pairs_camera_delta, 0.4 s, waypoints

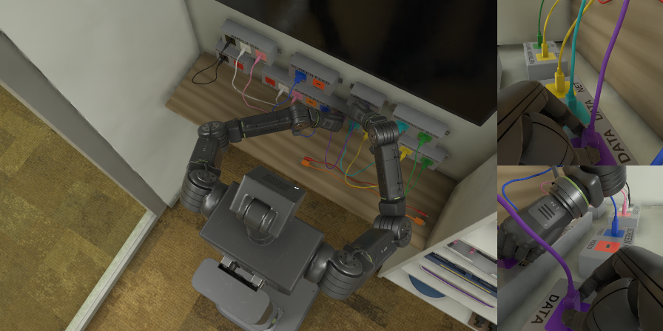R 369 -183 1483, 39 -36 85, -89 -39 25, 2, tips 15 31 103, 13 54 106, 5 38 52, -8 36 47, -18 36 43. L 321 -165 1640, 44 -36 82, -83 -51 22, 4, tips 14 -28 104, 14 -51 107, 5 -38 53, -9 -36 47, -18 -35 42. Base. Camera 2504, -7 -34 -94

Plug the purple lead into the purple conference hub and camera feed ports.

R: position x=+12 y=-11 z=+5 rotation rx=+0.0 ry=+0.0 rz=-0.3 grip=-2 thumb thumb_x=+1 thumb_y=+26 thumb_z=-13 index index_x=+6 index_y=-32 index_z=-16 middle middle_x=+0 middle_y=+0 middle_z=+0 ring ring_x=+0 ring_y=+0 ring_z=+0 little little_x=+0 little_y=+0 little_z=+0 | L: position x=+6 y=-13 z=+6 rotation rx=-0.4 ry=+0.1 rz=-0.1 grip=-4 thumb thumb_x=+2 thumb_y=-31 thumb_z=-15 index index_x=+6 index_y=+35 index_z=-20 ring ring_x=+0 ring_y=+0 ring_z=+0 little little_x=+1 little_y=+1 little_z=+1 | base forward=+0 left=+0 turn_left=+0.0
